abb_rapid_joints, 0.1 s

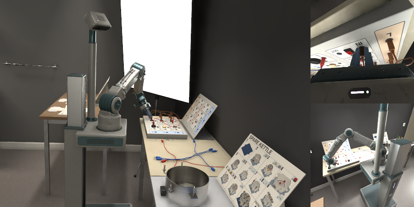R joints -57 55 22 86 -63 61 131, 370 514 61, 53 -18 -83, 32 95 0, 11. Torso joints 558. Base. Camera 170 -1601 683, 11 97 -23, 99 -9 7
MoveAbsJ [-56.8,55.4,21.7,85.7,-63.4,61.1,130.8], vmax, fine, tool0;
g_MoveTo 10.8;
Set_torso [558.4];
Set_base [0.0,0.0,0.0];

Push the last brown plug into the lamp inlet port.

MoveAbsJ [-56.7,55.3,21.7,85.9,-63.4,61.0,130.8], vmax, fine, tool0;
g_MoveTo 26.8;
Set_base [-0.1,0.0,0.0];
